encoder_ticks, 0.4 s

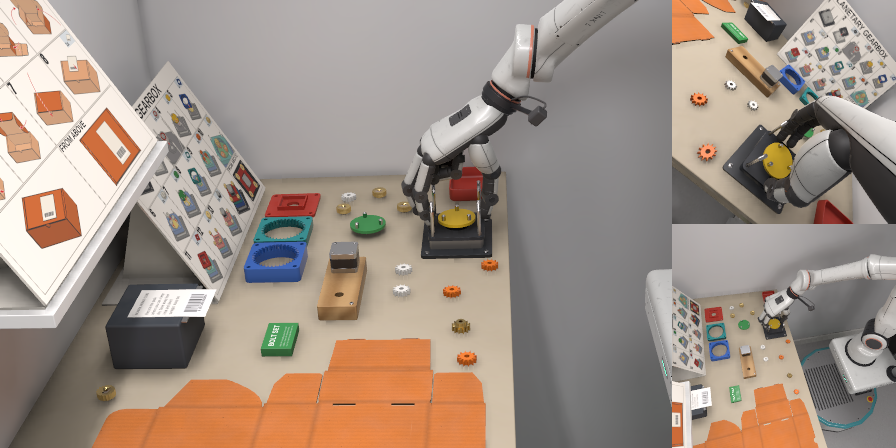R joints 43 1 128 41 39 -101, 472 -245 854, 0 -7 -100, 99 13 -1, 68, tips 21 21 177, 34 111 178, 9 111 178, -14 56 91, -30 56 83. Torso joints 405. Base. Camera 423 1433 1677, 13 -89 -44, -99 -11 -9
2540,2061,3510,2512,2490,896,68,21,21,177,34,111,178,9,111,178,-14,56,91,-30,56,83,405,0,0,2048

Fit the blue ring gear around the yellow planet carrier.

2540,2048,3503,2486,2504,918,68,21,21,177,34,111,178,9,110,178,-14,57,93,-30,56,85,405,0,0,2048
